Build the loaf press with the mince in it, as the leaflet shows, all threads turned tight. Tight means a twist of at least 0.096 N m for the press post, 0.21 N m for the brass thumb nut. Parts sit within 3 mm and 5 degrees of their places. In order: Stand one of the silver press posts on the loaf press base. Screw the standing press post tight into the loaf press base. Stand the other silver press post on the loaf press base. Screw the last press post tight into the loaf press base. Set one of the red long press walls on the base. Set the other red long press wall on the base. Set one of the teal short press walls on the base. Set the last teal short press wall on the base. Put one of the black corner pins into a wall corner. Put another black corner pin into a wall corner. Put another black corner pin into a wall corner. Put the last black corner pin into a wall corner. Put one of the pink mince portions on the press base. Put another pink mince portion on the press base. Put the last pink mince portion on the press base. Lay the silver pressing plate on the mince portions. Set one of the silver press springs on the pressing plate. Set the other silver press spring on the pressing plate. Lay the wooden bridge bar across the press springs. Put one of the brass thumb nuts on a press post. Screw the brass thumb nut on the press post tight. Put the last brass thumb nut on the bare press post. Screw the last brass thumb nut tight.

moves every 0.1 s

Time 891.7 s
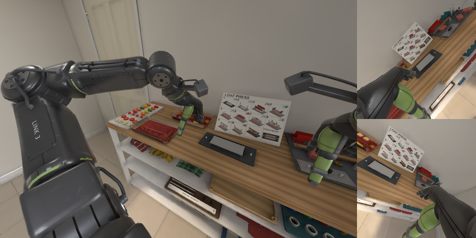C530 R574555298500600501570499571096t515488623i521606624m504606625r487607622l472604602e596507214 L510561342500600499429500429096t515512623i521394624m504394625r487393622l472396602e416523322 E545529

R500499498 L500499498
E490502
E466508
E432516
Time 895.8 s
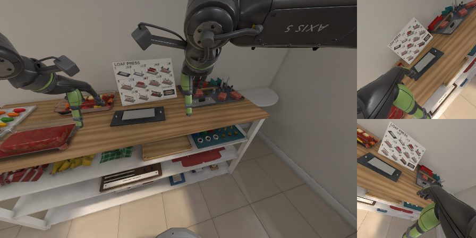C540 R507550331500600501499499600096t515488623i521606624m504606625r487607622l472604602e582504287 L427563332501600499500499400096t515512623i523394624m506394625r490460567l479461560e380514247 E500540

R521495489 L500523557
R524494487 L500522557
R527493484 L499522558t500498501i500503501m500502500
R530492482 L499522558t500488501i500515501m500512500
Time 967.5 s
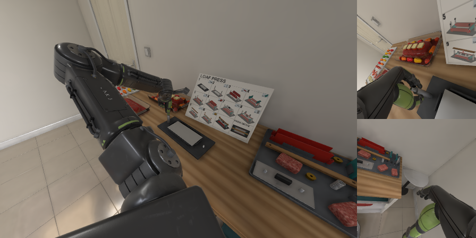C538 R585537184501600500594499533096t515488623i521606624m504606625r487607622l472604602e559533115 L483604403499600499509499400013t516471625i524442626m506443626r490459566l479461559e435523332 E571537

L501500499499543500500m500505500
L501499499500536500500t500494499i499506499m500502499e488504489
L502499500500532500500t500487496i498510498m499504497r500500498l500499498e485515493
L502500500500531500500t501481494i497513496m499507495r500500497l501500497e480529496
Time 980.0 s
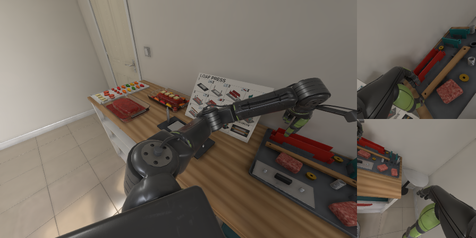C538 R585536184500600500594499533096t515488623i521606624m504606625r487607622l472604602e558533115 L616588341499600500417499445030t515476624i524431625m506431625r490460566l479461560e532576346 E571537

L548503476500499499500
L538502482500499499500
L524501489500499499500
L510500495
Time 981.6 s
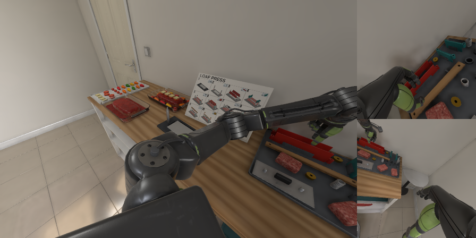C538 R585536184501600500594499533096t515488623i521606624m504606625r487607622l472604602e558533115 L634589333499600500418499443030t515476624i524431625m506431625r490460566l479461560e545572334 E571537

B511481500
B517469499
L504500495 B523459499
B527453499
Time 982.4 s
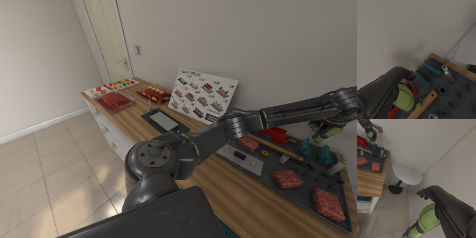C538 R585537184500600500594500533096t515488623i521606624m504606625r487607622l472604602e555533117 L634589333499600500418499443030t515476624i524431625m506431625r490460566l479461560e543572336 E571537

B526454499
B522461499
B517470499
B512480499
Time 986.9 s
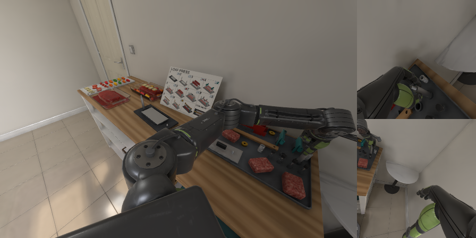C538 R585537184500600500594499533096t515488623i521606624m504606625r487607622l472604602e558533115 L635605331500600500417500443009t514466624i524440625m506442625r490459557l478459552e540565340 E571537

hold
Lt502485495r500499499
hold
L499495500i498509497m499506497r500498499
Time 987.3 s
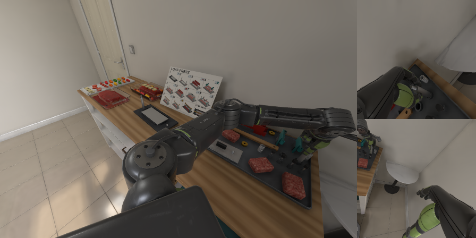C538 R584537184500600500594499533096t515488623i521606624m504606625r487607622l472604602e558533115 L635605331500600499417500444009t515465624i524439625m507442625r490458556l478458551e540565340 E571537

L499487500
L497477501t502485495
L492467503500498499500i499510497
L481464508500494499500
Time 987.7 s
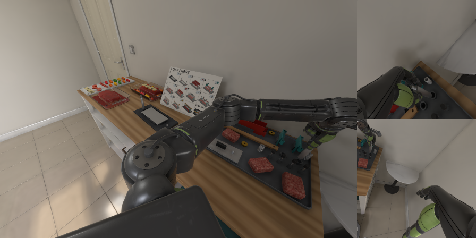C538 R584537184500600500594500533096t515488623i521606624m504606625r487607622l472604602e558533115 L633596331500600499418500443009t515465624i524439625m506443625r490457556l478458551e540561341 E571537

L465469514500489500500
L453477519500485500500e472490523
L445485523500483500500e466491525
L442491524499482501500
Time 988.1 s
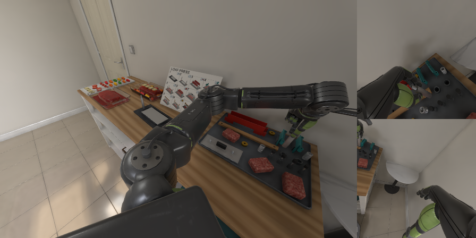C538 R585536184500600500594500533096t515488623i521606624m504606625r487607622l472604602e558533115 L612586340501600500434501425008t514465624i525440625m506443624r490457556l478458551e528556350 E571537

L442495523499481501500
L443495523500481500500
L443498523500482501500
L442499523499481501500
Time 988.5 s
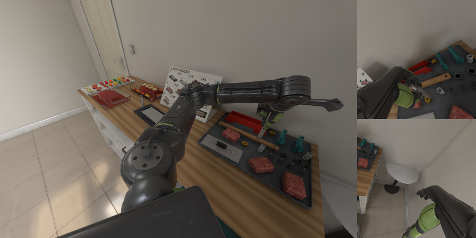C538 R585536184500600500594499533096t515488623i521606624m504606625r487607622l472604602e558533115 L588584350501600500456500410008t514465624i525440625m506443624r490457556l478458551e511557358 E571537

L441500523499481501500
L441501523500481501500e455499510
L442501523500481501500
L442501523500481501500
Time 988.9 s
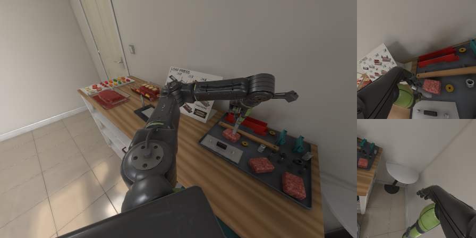C538 R585536184500600500594499533096t515488623i521606624m504606625r487607622l472604602e558533115 L563585360501600500483500401008t514465624i525440625m506443624r490457556l478458551e493557363 E571537

L443502523500482501500
Re500500500 L450502520500484500500e456496498
L468501512500490500500t503485494i497511496m500505498e471496498
L484500506500495501500e486498498
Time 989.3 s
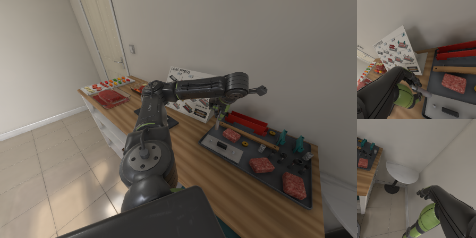C538 R585536184501600500594499533096t515488623i521606624m504606625r487607622l472604602e559533115 L546586367501600500503500400008t514465624i524440625m506443624r490457556l478458551e476557362 E571537

L490500504500496501500e492498498
L491500504500496501500e491498499
L490500503500497501500e491499498
L490500503500497500500e491499498
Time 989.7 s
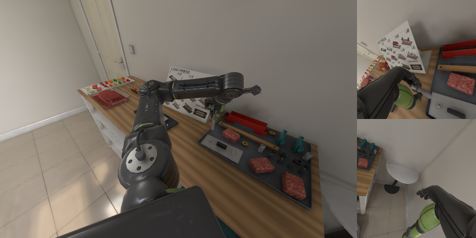C538 R585536184501600500594499533096t515488623i521606624m504606625r487607622l472604602e558533115 L541587368500600500508500400008t515465624i524439625m506443624r490457556l478458551e471556362 E571537

L490499504500497500500e490500498
L490499504500497500500e491500497
L490500504500497500500e491500497
L490500504500496500500e491501497
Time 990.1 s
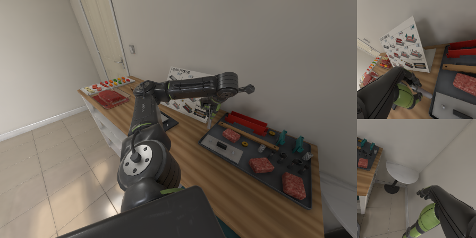C538 R585537184501600500594499533096t515488623i521606624m504606625r487607622l472604602e559533115 L537587370501600500513500401008t515465624i524439625m506443624r490457556l478458551e468557361 E571537

L491500503500497500500e493502498
L492500502500498500500e494503499
Le497502500
L499499500500499500500e500500500
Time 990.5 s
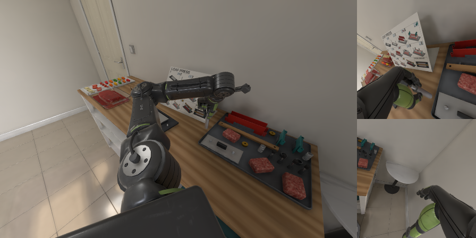C538 R585537184501600500594499533096t515488623i521606624m504606625r487607622l472604602e559533115 L535588371501600500515500401008t515465624i524439625m506443624r490457556l478458551e465557360 E571537

Le501500500
Le499500499
Le500499500
Le500499499
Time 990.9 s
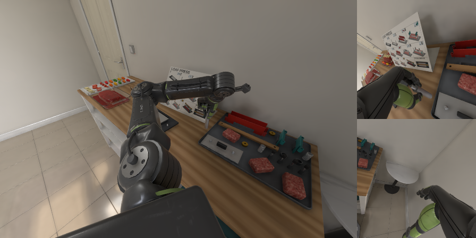C538 R585537184501600500594499533096t515488623i521606624m504606625r487607622l472604602e559533115 L534588371501600500516500401008t515465624i524439625m506443624r490457556l478458551e465557360 E571537

Le500500499
Le500500499
Lt503485496m500504499e500500499
Le500500499
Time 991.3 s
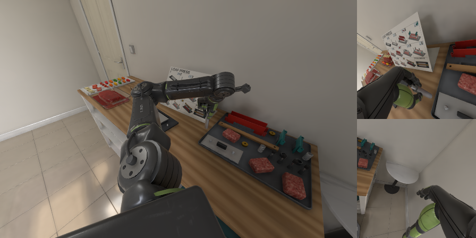C538 R585537184501600500594499533096t515488623i521606624m504606625r487607622l472604602e559533115 L534588371501600500516500401008t515465624i524440625m506443625r490457556l478458551e465557360 E571537

Le500500499
Le500499499
hold
hold
hold
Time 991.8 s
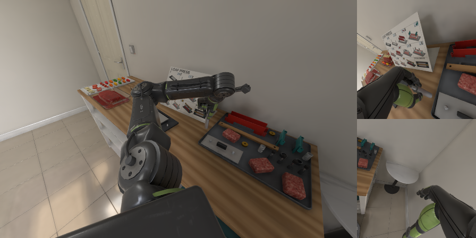C538 R585537184501600500594499533096t515488623i521606624m504606625r487607622l472604602e559533115 L535588371501600500516500401009t515465624i524439625m506443625r490457556l478458551e465557360 E571537

hold
hold
L500498499
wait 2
L496501501500502500500
L490501504
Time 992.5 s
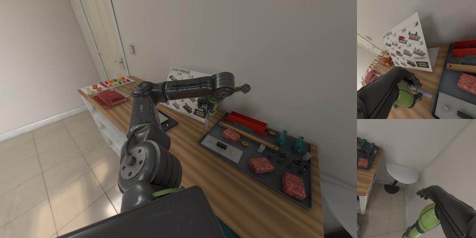C538 R585537184501600500594499533096t515488623i521606624m504606625r487607622l472604602e558533115 L534588371500600500515500401009t515465624i524439625m506443625r490457556l478458551e464557360 E571537

L487500505500502500500t502485495i498512495
L484500506500503500500
L473502511500506500500e468514488
L460503516500509500500e454519479
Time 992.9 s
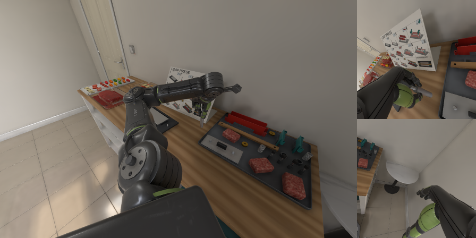C538 R585537184501600500594499533096t515488623i521606624m504606625r487607622l472604602e558533114 L526589375501600500509499400008t514465624i524440625m506443625r490457556l478458551e455563357 E571537

L451504519500510500500e446523470
L448505520501511500500e451526465
L449505520501511500500e456525462
L449506520500511501500e462522462
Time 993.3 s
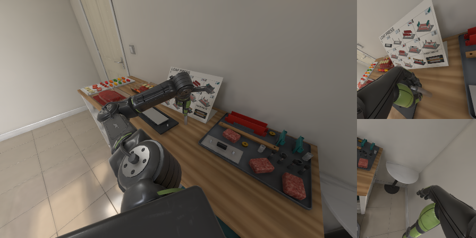C538 R585537184501600500594499533096t515488623i521606624m504606625r487607622l472604602e559533114 L508591382501600500495500400008t514465624i524440625m506443625r490457556l478458551e434573342 E571537

L452505520500511501500e469519464
L455505519500510501500e476518468
L464504515500508500500
L473503511500506500500
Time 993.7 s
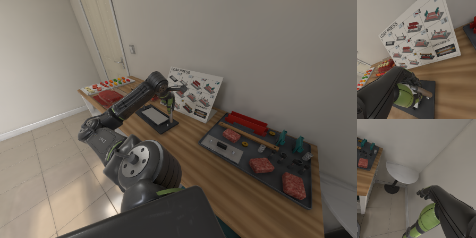C538 R585537184501600500594499533096t515488623i521606624m504606625r487607622l472604602e559533115 L486594391501600499479500402008t514465624i524440625m506443625r490457556l478458551e424580329 E571537

L487501506
L497499501501501501500
hold
hold
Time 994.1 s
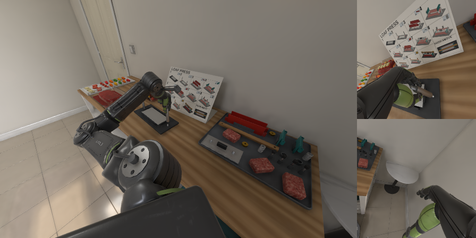C538 R585537184501600500594499533096t515488623i521606624m504606625r487607622l472604602e559533115 L482594393501600500476500403008t514465624i524440625m506443625r490457556l478458551e423580327 E571537

hold
hold
L502500500
L503500500
hold
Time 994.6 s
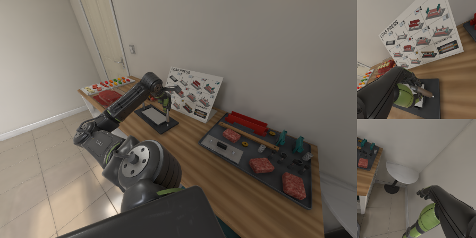C538 R585537184501600500594499533096t515488623i521606624m504606625r487607622l472604602e559533115 L482594393501600500476500403008t514465624i524440625m506443625r490457556l478458551e423580327 E571537

hold
hold
Le498495499
Le493483497
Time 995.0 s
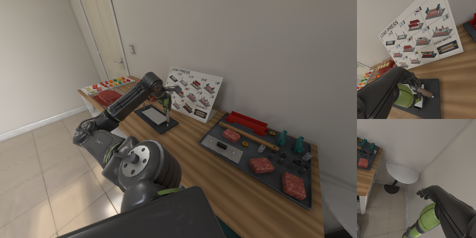C538 R585537184501600500594499533096t515488623i521606624m504606625r487607622l472604602e559533115 L482594393501600500476500403008t514465624i524440625m506443625r490457556l478458551e422580327 E571537

Lt504485495e490476495
Le490473494
L501498500e491470494
Le494470495
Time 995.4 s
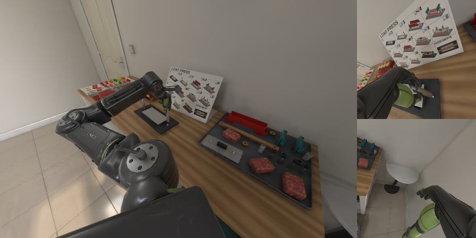C538 R585536184501600500594499533096t515488623i521606624m504606625r487607622l472604602e559533115 L482594393500600500476500403008t515465624i524440625m506443625r490457556l478458551e418568324 E571537

L501498500e494472494
Re500500500 Le496470494
L501499499500501500500e497471494
Le499469494
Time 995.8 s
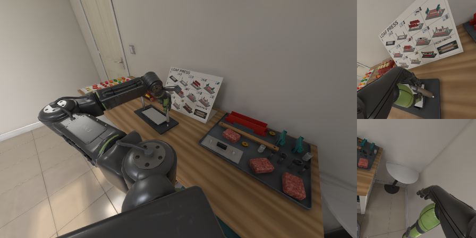C538 R585537184501600500594499533096t515488623i521606624m504606625r487607622l472604602e559533115 L482595393500600500476500403008t515465624i524440625m506443625r490457556l478458551e416556322 E571537

Le501469495
Le502478497
hold
hold
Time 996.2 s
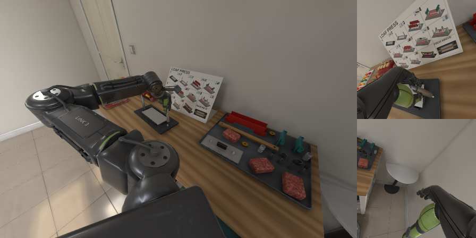C538 R585537184501600500594499533096t515488623i521606624m504606625r487607622l472604602e559533115 L482594393501600500476500403008t515465624i524440625m506443625r490457556l478458551e417546320 E571537

hold
hold
L501502500
L500504500
L500505500
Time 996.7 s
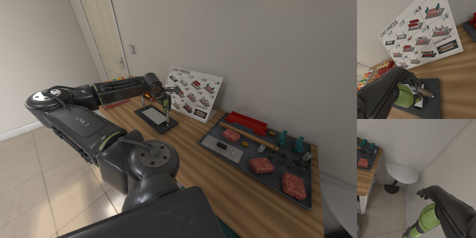C538 R585537184501600500594499533096t515488623i521606624m504606625r487607622l472604602e559533115 L482596393501600500476500403008t515465624i524440625m506443625r490457556l478458551e417546320 E571537

L500505500
L500504501
L500504501
L501505500
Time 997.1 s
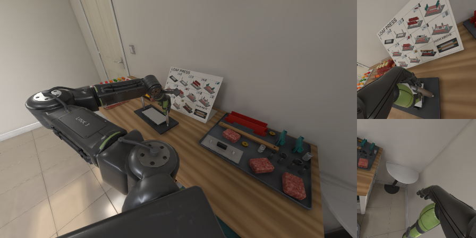C538 R585537184501600500594499533096t515488623i521606624m504606625r487607622l472604602e559533115 L482598393501600500476500403008t515465624i524440625m506443625r490457556l478458551e417547320 E571537

L501505500499500500500
L501505500
L501505500
L501505499
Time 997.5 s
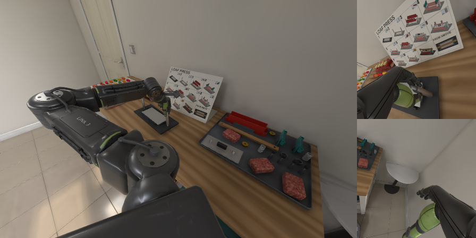C538 R585537184501600500594499533096t515488623i521606624m504606625r487607622l472604602e559533115 L482601393501600499476499403008t515465624i524440625m506443625r490457556l478458551e417547320 E571537

L501504499
L501504500
L501505500
L501504500
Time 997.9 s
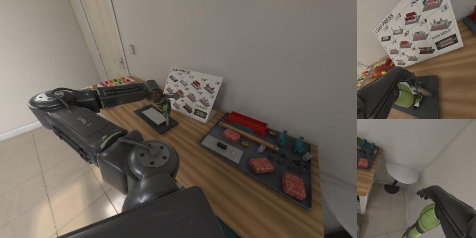C538 R585537184501600500594499533096t515488623i521606624m504606625r487607622l472604602e559533115 L481603393501600499476499403008t515465624i524440625m506443625r490457556l478458551e417548321 E571537

L502502500
hold
hold
hold
L500501500500512501500t502484494i497512496m501504498
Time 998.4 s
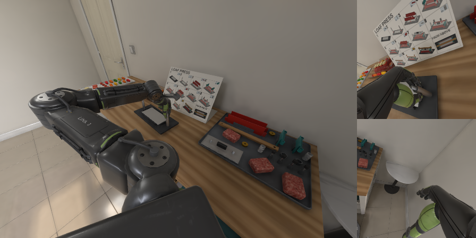C538 R585537184501600500594499533096t515488623i521606624m504606625r487607622l472604602e559533115 L482603393501600499474499403008t515465624i524440625m506444625r490457556l478458551e417548321 E571537

L500501500500524501500e496506494
L500501501499532500500
L500502501499537500500i498513495m500503498e498517500
L500502501499540501500e501530507
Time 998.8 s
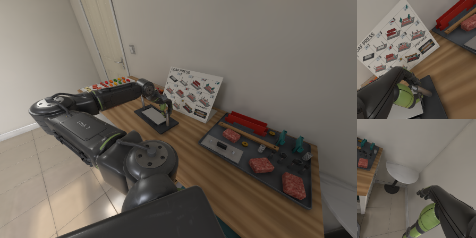C538 R585537184501600500594499533096t515488623i521606624m504606625r487607622l472604602e559533115 L481603394500600499432500427008t516465624i524439625m506444624r490457556l478458551e415551320 E571537

L501502501499543501500
L501503501499547501500
L501503500499549501500e518519527
L501503500499546501500
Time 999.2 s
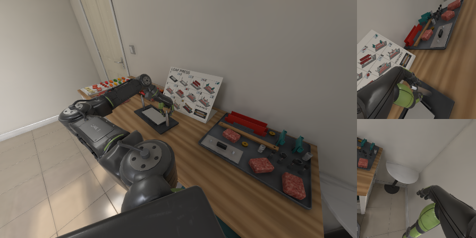C538 R585537184501600500594499533096t515488623i521606624m504606625r487607622l472604602e559533115 L482603394500600500401500487008t516465624i524439625m506443624r490457556l478458551e420562329 E571537

L501503500499539501500
L500503500499526501500
L500503499499512501500
hold
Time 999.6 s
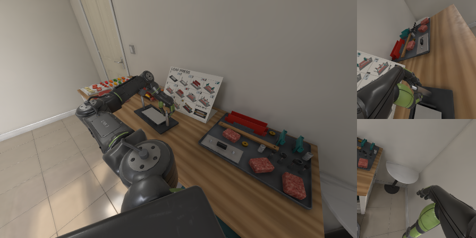C538 R585536184501600500594499533096t515488623i521606624m504606625r487607622l472604602e559533115 L482602394500600500402500518008t515465624i524439625m506443624r490457556l478458551e427563336 E571537

hold
L501502499500499500500t501488496i498510497m500503499
L503502499501498500500t500496499i499503499m500501500
L503502499501497500500t500501500i500499500m500499500
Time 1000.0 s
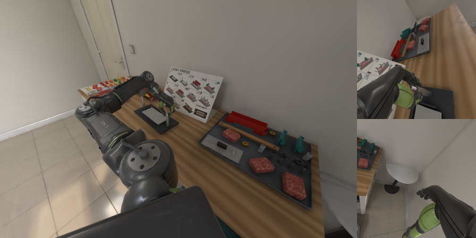C538 R585536184501600500594499533096t515488623i521606624m504606625r487607622l472604602e559533115 L483602394500600501401500516010t515466624i524440625m506444624r490457556l478458551e427563336 E571537

L502502499500494500500t500503500i500496500m500496500
L501501499500484500500t500504500i500494500m500494500
L501500500500473500500t501506500i500494500m500490501r500502504l501502502
L500498499501462500500i500497500m500493501r500501503l500501503
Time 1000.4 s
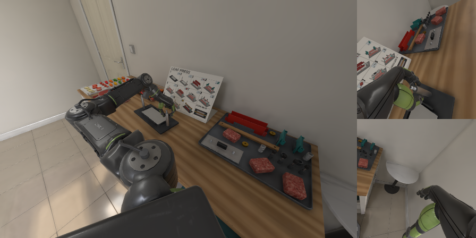C538 R585536184501600500594499533096t515488623i521606624m504606625r487607622l472604602e559533114 L483603394500600500401500487022t515472624i524433625m506436625r490458558l479459552e423563331 E571537

L500497499501454500500t500503500r500502507l500502506
L500497498501454500500r500500504e484482475
L501498499501457499500r500501502l500500503
L502498499501459499500r500500502l501500502
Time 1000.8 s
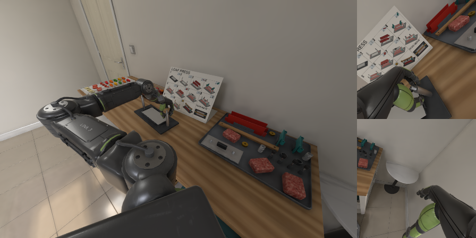C538 R585537184501600500594499533096t515488623i521606624m504606625r487607622l472604602e559533115 L482604394499600500430500428025t515474624i524433625m506434625r490459562l478460557e416556321 E571537

L502499499501460499500e499483495
L502498499501460499500r500500502
L502498500501458499500r500500502l500500501e506495510
L502499500500457500500
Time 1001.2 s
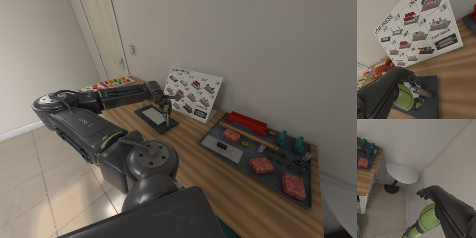C538 R585537184501600500594499533096t515488623i521606624m504606625r487607622l472604602e559533115 L482603393500600500484500401025t515474624i524433625m506434625r490459565l479461559e417550322 E571537

L502499500500454500500r500501501
R502500500 L501499500501450500500r500501501
L501500500501448500500
L502500500500448500500e532508538
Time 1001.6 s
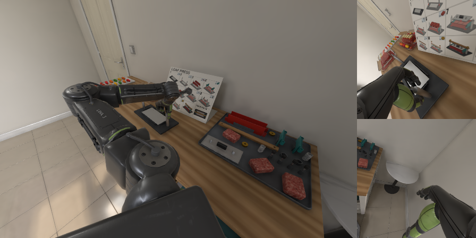C538 R585537184501600500594499533096t515488623i521606624m504606625r487607622l472604602e559533115 L482604393500600500554500416025t515474624i524433625m506434625r490460566l479461559e426548335 E571537

L502499499500449500500e535502535
L502499499500448500500e538489531
L501500499500448500500e538484526
L502500499500449500500t500495500i500503500m500504500e535488521
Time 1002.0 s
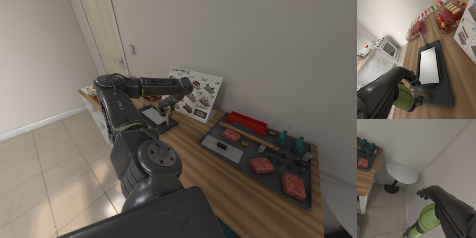C538 R585537184501600500594499533096t515488623i521606624m504606625r487607622l472604602e559533114 L482604393500600500597500476025t515474624i524433625m506434625r490460566l479461559e441546348 E571537

L502499499500457500500e527493515
L501499499500467500500t500495500i500503500m500504500e518495509
L500499500501483500500t500496500i500503500m500504500
L500499499500498500500t500496500i500503500m500504500e503493500
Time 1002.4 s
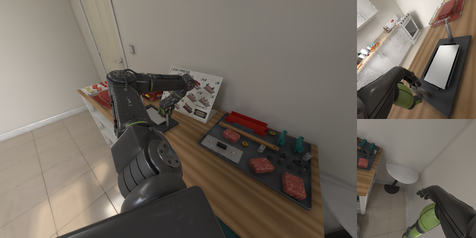C538 R585537184501600500594499533096t515488623i521606624m504606625r487607622l472604602e559533114 L483603393500600500599500515016t515468624i524437625m506438625r490460566l479461559e449543352 E571537

L500498499500513500500t500496500i500503500m500502500e498482494
L500498500500527500500t500496500i500504500m500499500
L501498500500539500500t500501500
L500498500499548500500t500499500i499500501m500501500
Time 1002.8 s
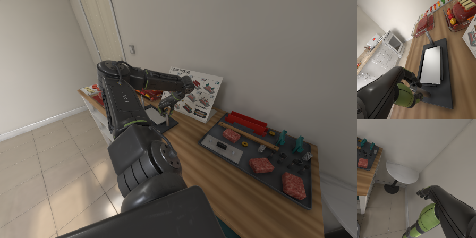C538 R585537184501600500594499533096t515488623i521606624m504606625r487607622l472604602e559533115 L482603393500600500596500471013t515467625i524440625m506438626r490460566l479461559e446535348 E571537

L499499499499552500500t500492497i499502499m500505498r500500499
L499499499500552500500t501484495i499505498m500508497r500500497l500500497
L500499499500551501500t501479493i499508497m500509497l501500497
L499498500500551501500t500481493i499506498m500508497r500500497
